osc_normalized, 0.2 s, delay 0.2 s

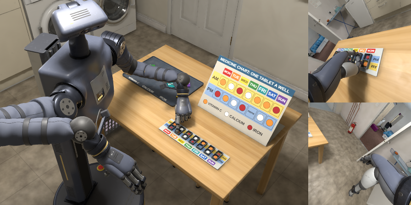R 382 -379 390, 0 0 -100, 100 0 0, 96, tips 15 -12 123, 21 106 124, 4 106 125, -13 107 122, -28 104 102. L 391 267 18, 2 -6 -100, -33 94 -6, 0, tips 32 -78 95, 30 -111 121, 5 -40 64, -10 -38 59, -22 -37 54. Base. Camera 661 -912 1236, -24 70 -67, 95 33 0

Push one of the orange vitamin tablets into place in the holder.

[0.000, 0.000, 0.000, 0.000, 0.000, 0.000, -1.00, 0.000, 0.000, 0.000, 0.000, 0.000, 0.000, 0.000, 0.000, 0.000, 0.000, 0.000, 0.000, 0.000, 0.000, 0.000, 0.001, -0.003, 0.023, 0.000, 0.000, 0.000, 1.00, 0.000, 0.000, 0.000, -0.006, 0.003, 0.001, 0.000, 0.000, 0.000, 0.000, 0.000, 0.000, 0.000, 0.000, 0.000, 0.000, 0.000, 0.000]
